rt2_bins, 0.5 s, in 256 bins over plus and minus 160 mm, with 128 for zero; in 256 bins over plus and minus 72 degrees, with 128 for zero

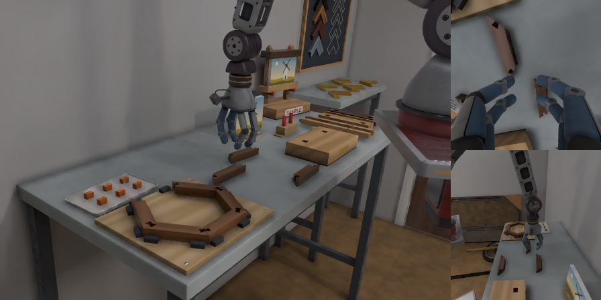R 615 -193 899, 0 0 -100, 73 -68 0, 34, tips 18 -25 146, 18 25 146, -18 25 147, -18 -25 147. Base. Camera 527 835 1252, 11 -93 -35, -99 -13 5

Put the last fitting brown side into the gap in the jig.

0 119 76 104 128 128 138 185 128 128 128 128 128 128 128 128 128 128 128 128 128 128 128
